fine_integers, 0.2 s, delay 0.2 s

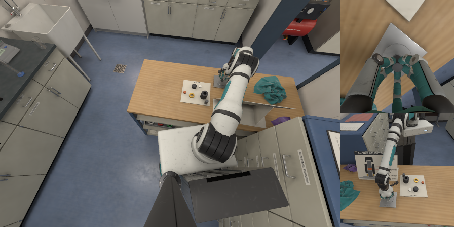R 649 -397 68, 0 0 -100, 81 -58 0, 20, tips 0 -18 146, 18 -6 146, 11 14 146, -10 14 146, -17 -6 146. Base. Camera 2 175 934, 40 -6 -92, -15 -99 0
64867,-39663,6803,27959,14324,59,1959,0,-1843,14588,1771,-586,14620,1068,1422,14630,-1011,1388,14598,-1659,-575,14589,0,0,0

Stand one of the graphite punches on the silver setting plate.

64879,-39710,6610,27941,14312,57,469,0,-528,13871,-267,0,13374,-194,-287,13396,175,-208,13404,253,106,13471,-7,3,1
